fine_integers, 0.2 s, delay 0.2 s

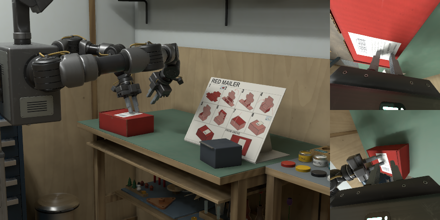R 629 70 162, -12 67 -73, 12 -72 -68, 30. L 587 164 96, 7 -40 -91, 98 18 0, 26. Base. Camera -405 -1869 530, 49 85 -19, 87 -50 0
62938,6971,16221,-23848,-1967,827,3001,58689,16435,9585,17873,21450,-3846,2598,0,0,0

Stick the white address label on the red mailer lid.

62915,6943,16229,-23844,-1969,826,3001,58388,16773,11115,17953,21568,-3724,2600,-1,1,0
